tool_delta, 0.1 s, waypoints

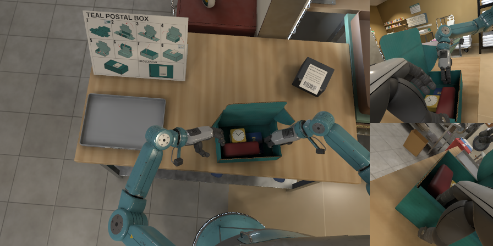R 359 1220 307, 0 100 0, -100 0 -6, 16, tips 15 31 124, 21 62 125, 4 62 126. L 105 1086 258, 49 83 -28, -76 24 -60, 49, tips 15 -15 124, 21 -79 126, 4 -79 125. Base. Camera 1249, 0 95 31, 100 0 0

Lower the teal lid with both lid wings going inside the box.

R501500500500500500501t500500500i500500500m500500499 L470525463513525476501t500500500i500500500m500500500 B500500500
